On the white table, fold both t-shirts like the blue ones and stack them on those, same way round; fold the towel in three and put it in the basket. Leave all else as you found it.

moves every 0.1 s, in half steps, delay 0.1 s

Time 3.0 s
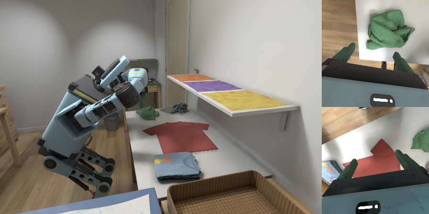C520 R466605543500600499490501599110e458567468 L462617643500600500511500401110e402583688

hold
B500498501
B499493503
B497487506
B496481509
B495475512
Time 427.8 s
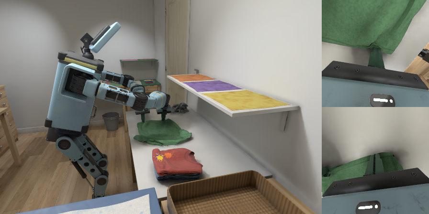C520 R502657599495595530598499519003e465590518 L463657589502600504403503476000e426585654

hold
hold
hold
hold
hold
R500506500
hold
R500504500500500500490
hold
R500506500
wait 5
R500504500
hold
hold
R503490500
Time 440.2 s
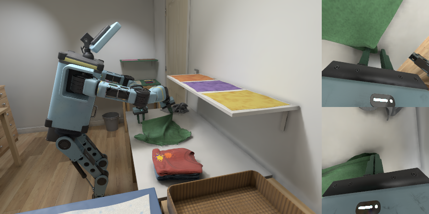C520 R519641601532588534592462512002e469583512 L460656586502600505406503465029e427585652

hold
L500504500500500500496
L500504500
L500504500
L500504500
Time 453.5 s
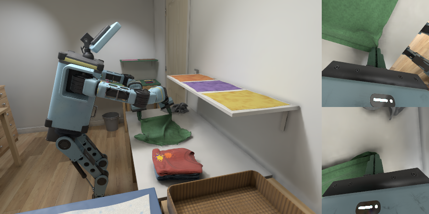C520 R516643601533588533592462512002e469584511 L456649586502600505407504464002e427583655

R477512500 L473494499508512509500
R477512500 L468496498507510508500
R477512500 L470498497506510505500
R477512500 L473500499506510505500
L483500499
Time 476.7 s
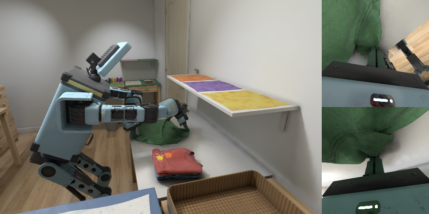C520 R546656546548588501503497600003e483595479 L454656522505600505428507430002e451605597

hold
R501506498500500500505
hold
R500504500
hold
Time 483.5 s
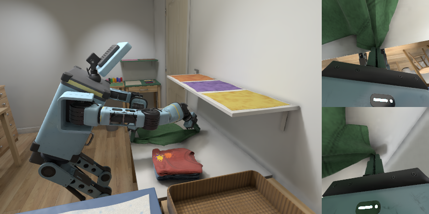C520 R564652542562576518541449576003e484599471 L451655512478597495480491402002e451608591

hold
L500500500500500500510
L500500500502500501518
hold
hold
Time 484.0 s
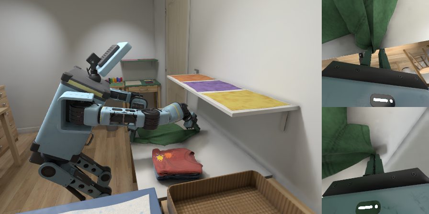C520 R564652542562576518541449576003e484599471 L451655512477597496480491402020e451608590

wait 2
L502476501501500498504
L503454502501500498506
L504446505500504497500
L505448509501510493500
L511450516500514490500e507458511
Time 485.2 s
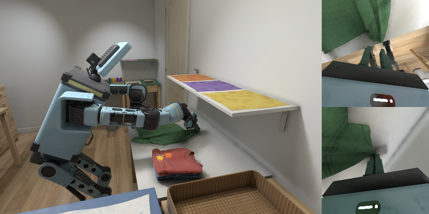C520 R564652542562576518541449576003e484599471 L457631521491600500460496408029e453587599

R500502500 L531462564501520488500e483450558
L532466570501518488500e477446566
L532472573501518488500e473468568
L532478573501518488500
L533482571501516488500
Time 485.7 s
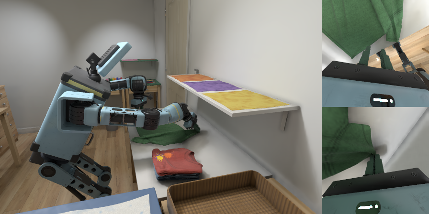C520 R564652542562576518541449576003e484599471 L466622540503600501444503417029e446578616

L533488566502514491500
L518494539501508496500
hold
L500500500
hold
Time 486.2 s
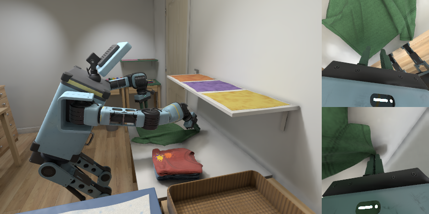C520 R564652542562576518541449576003e484599471 L471620551509600501437506422029e442578624

L503502502
L515504519501506498500
L526508538501512498500
L533512549500516497500
L539514551500516497500
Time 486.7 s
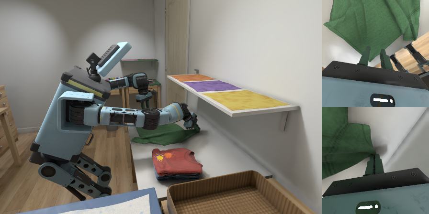C520 R564652541562576518541449576003e484599471 L475621557510600501433507426029e439580628

L541516552501518498500
L542518553501518498503
L546520556500518497500
L546522556500520497500e481508521
L548526555500520497500
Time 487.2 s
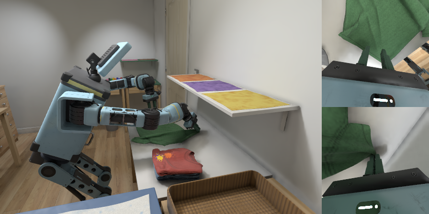C520 R564652541562576518541449576003e484599471 L487626572512599499421508439032e434583635

L550526554501520496500
L548530552501520496500
L548526550500520497500
L547530547498518499500
L545532543497516498503
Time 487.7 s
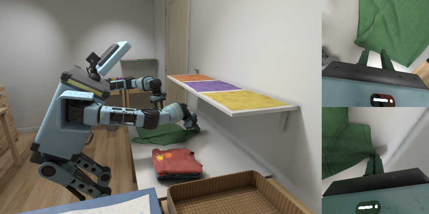C520 R564652542562576518541449576003e484599471 L500634587513599496411510455032e432588637

L545532540497514498500
L543532536497512498500
L538532532498512496500
L532530527500512497500
L521518516
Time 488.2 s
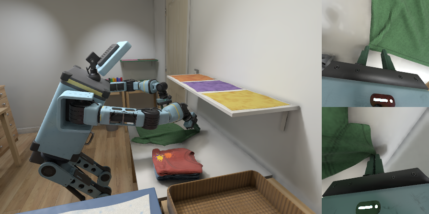C520 R564652542562576518541449576003e484599471 L511643597514599491406511467035e434592635

hold
hold
hold
hold
hold
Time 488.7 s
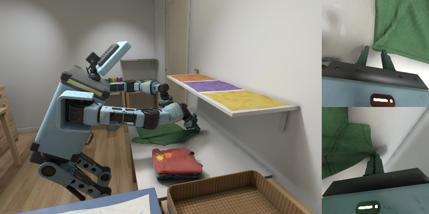C520 R564652542562576518541449576003e484599471 L513644598515599491406511469035e434593634

L506512499498498506500
L510526500499496512500
L508536499500496513500e522506474
L503538500501496508500
L500536500
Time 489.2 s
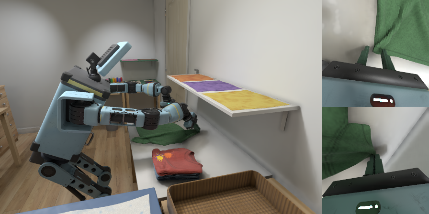C520 R564653541562576518541449576003e484600471 L514651598507599491406503466035e438595630

L502530501500500500500
L500520500
hold
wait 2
L500502500
hold
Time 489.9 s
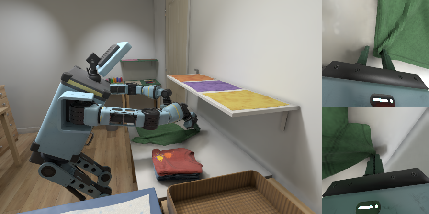C520 R564652542562576518541449576003e484599471 L514656598507599491406503466035e438597629

L500502500
L500502500500500500494
L500504500
hold
L500502500
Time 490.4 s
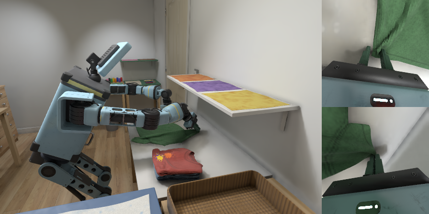C520 R564652542562576518541449576003e484599471 L514656598507599491406503466029e438597629

L500504500500500500496
hold
L501504498500500500496
hold
L500504500
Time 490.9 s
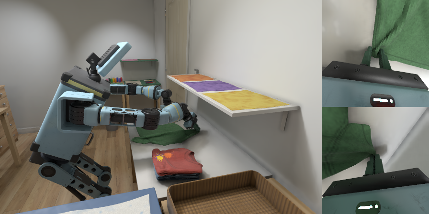C520 R564652542562576518541449576003e484599471 L515657598507599491406503466021e438597629

hold
L500502500500500500496
hold
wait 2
L500504500500500500496
hold
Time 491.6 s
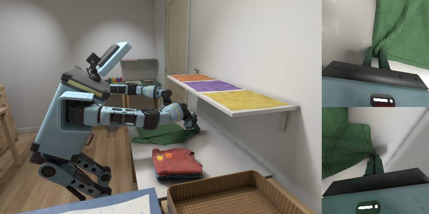C520 R564652542562576518541449576003e484599471 L515657598507599491406503466013e438597629

hold
L502502501
hold
hold
L499502502
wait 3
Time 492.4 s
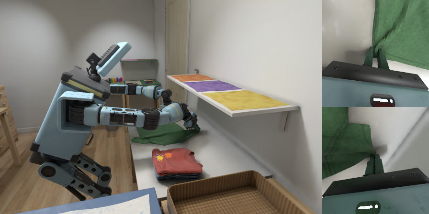C520 R564652541562576518541449576003e484599471 L514657598507599491406503466013e438597629

hold
hold
L500504500
hold
L500502500
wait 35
L500504500500500500496
hold
L500502500
hold
L502502501500500500497
hold
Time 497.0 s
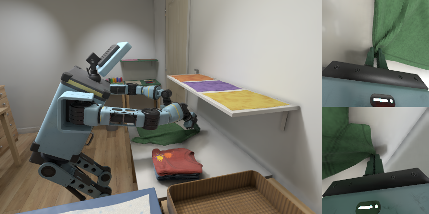C520 R564652541562576518541449576003e484599471 L514657598506599491406503466004e438597629

L500502500500500500497
hold
hold
L500502500500500500505
hold
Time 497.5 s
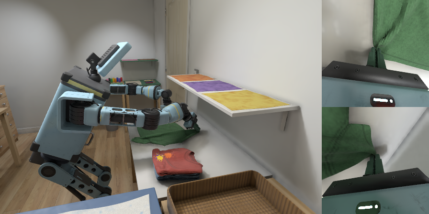C520 R564652542562576518541449576003e484599471 L515657598507599491406503466003e438597629

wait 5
L503494502501500498500
L506486505502500494500
L512482507502502491500
L514482508502502491500
L517488511503502490500
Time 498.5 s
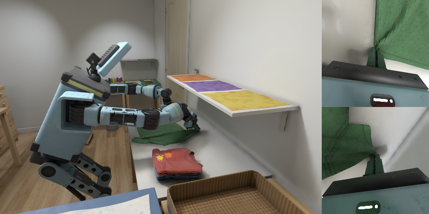C520 R564652542562576518541449576003e484599471 L516654599511599492406508467003e437596630

L519494512504502488500
L520498513507502488500
L521500512507502488500
L521500512506504489500
L520502510506502492500
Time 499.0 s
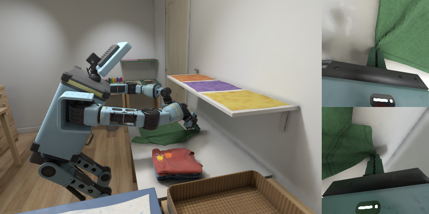C520 R564652542562576518541449576003e484599471 L522653603521598497407519469003e437596630

L512500507504500495500
hold
hold
hold
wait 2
R494488498 L500496500501502498500
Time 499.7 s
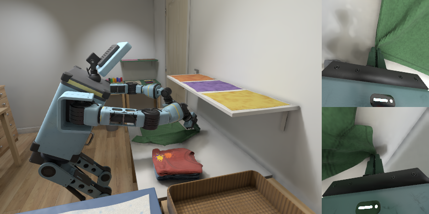C520 R564652542562576518541449576003e484599471 L524653604524597499407522470003e437596630

R486476495502502501500 L497492500504502495500
R482470494503504500500 L496488499505500494500
R481470495503504500500 L494488498504500495500
R480470497503504500500 L494488498504502495500
R478472493504504501500 L493488499505502494500
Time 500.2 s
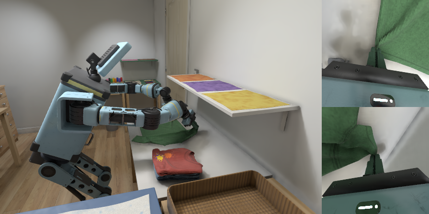C520 R560646540563576518543448574003e485596464 L523650604528596501408527472003e436595632

R473476492504504501500 L493488499503502492500
R472476491504504501500 L493488499502500494500
R468478493503506502500 L491488498502500497500
R465480490505506504500 L488490499504500495500
R460480489505506504500 L488490499504502495500
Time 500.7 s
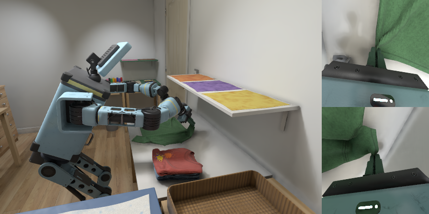C520 R552639538563576518546445570003e486594457 L521647603533594504409533474003e433594636

R459482488505506504500 L488490496502502497500e491488511
R459486488505506504500 L488490496502500497500
R459490488505506504500 L487494497504500495500
R456496489505508504500 L487496497504500495500
R456500489504508505500 L487498497502500497500
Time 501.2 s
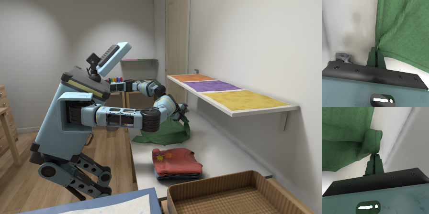C520 R540635535562577518552443564003e485593450 L517644602537593507411538476003e430592639

R456502489504506505500 L485500496502500497500
R456504489505506506500 L485500496504500495500
R454506487504508508500 L484498498504500495500
R453506489502508507500 L484498498502500497500
R454506487504508505500 L485500496502500497500
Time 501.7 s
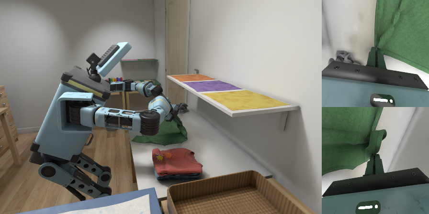C520 R528635531558579517559444558003e485594445 L513644602540591510412542477003e427592642

R457506487504506505500 L487500497502500497500
R459508488502506507500 L487500497502500497500
R462510491502506507500 L487502497
R462512491504506505500 L488506496500500497500
R463514492504506505500 L488508496500500497500
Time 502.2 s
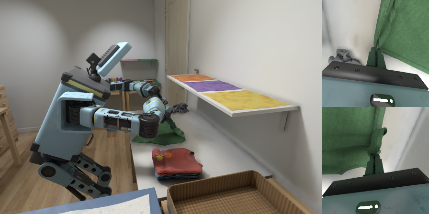C520 R516638528555582516565446552003e484597442 L509644601543590511413544477003e425592643

R466518491501506506500 L488508496
R466520491501504506500 L490508500501500498500
R467522490502504504500 L490510500
R471520492502504504500 L490512497500500497500
R472520494502504504500 L490512497
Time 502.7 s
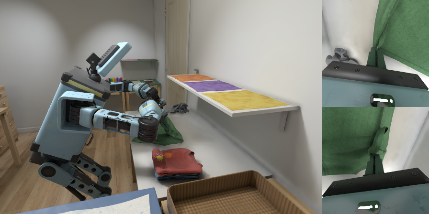C520 R507643526552584515570447548003e483600440 L506647600544589512414546477003e423594645

R475520493502504504500 L491510498501500498500
R486512495500504503500
L500502500
hold
hold
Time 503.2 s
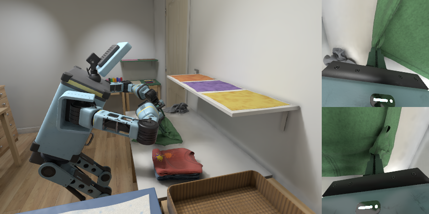C520 R503646524551585514573449546003e482602439 L505649600545588512415547477003e423595645

R492502501500502500500 L497502500500500497500
R485502503501504498500 L494506498
R479504504500506497500 L491508498501500496500
R479506504500508497500 L493508499
R479508504500508497500 L493508499501500496500
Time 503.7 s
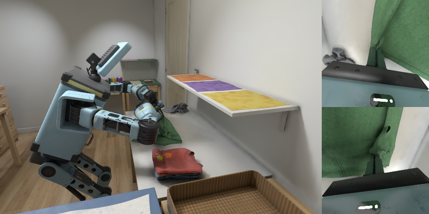C520 R499647525553584512574448543003e482603442 L503650600548587512416549478003e421596646

R480510502500508497500 L491508498501500496500
R482512501498510496500 L493510499501500496500
R480514502498510496500e502504520 L494510498501500496500
R483514502500508497500e502498517 L496508499
R487512500500506497500e503496512 L497506500501500498500
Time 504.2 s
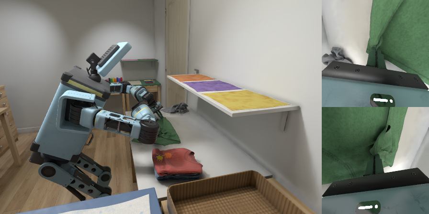C520 R493650526556582507575445537003e483605447 L502652599551585513418552478003e419597647

R493508499 L497504500501500498500
hold
hold
hold
R504490501
R507480501
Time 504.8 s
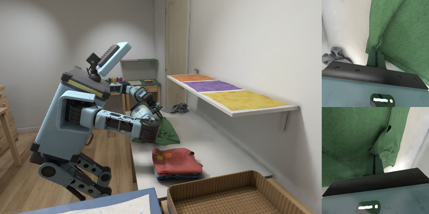C520 R492651526557582506575445536003e483604448 L501653599551585514418553478003e419598647

R507476501501502498500
R508476499
R513476500
R516478499498500499500
R517484501500500497500
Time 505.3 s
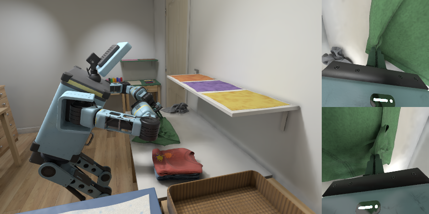C520 R495644526558581506575444535003e484601448 L501653599551585513418553478003e419598647

R520488503
R528490504500500497500
R533492503501500496500
R533494503
R529496502501500496500
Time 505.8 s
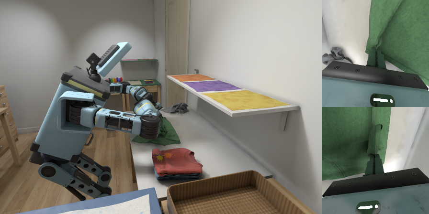C520 R503641526560580506573442535003e484599447 L501653599551585513418553478003e419598647

R517500501501500496500
R507504501502500494500
R501512498501500493500
R498520499501500493500
R496526499501500493500
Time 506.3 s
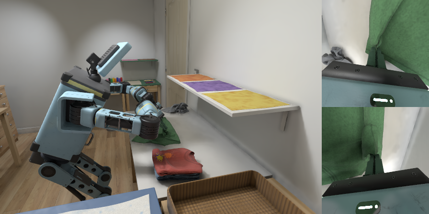C520 R506643526564576507570438535003e484600446 L501653599551585513418553478003e419598647

R493524499501500493500
R496516499
hold
R500500500
hold
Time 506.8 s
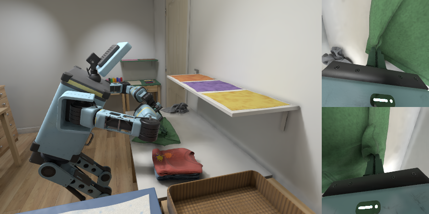C520 R505647526567574507568435535003e483602447 L501653599551585513418553478003e419598647

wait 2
R507490501
R515480504
R519476505
R521476506501500498500
R524474506
